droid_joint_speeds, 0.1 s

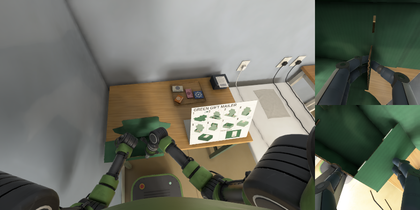R joints -36 -9 91 29 -85 73, 333 -5 83, 22 -7 -97, 72 -66 21, 112, tips 0 -63 146, 12 65 147, -12 66 147. L joints -21 -12 86 -37 -76 -53, 401 162 47, 28 -13 -95, 3 99 -13, 0, tips 0 13 141, 12 -1 144, -12 0 143. Torso joints 833. Base. Camera 97 -7 1023, 51 -5 -86, -10 -99 0

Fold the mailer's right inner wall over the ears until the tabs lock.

[-0.11, 0.05, -0.08, -0.03, 0.02, -0.02, 0.23, 0.000, -0.021, -0.012, 0.000, 0.011, -0.003, 0.000, 0.015, -0.004, -0.01, -0.01, -0.02, -0.02, 0.03, 0.05, 1.00, 0.000, 0.000, 0.000, 0.000, 0.000, 0.000, 0.000, 0.000, 0.000, 0.000, 0.000, 0.000, 0.00]
